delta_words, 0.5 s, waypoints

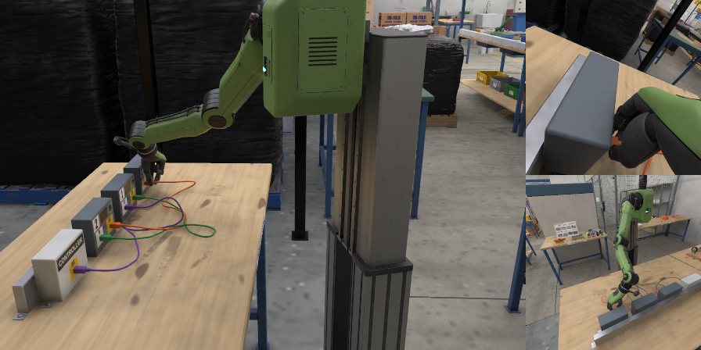R -396 596 1572, -15 99 2, 28 2 96, 7, tips 7 40 123, 24 61 126, 4 63 126, -10 42 56. Base. Camera 645, -1 35 94, 100 2 0

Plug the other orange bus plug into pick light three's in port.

R left 15 up 7 near 4 ccw 1 tipleft 2 close 7t511524489i497484494m501482492r500499500 B500500500
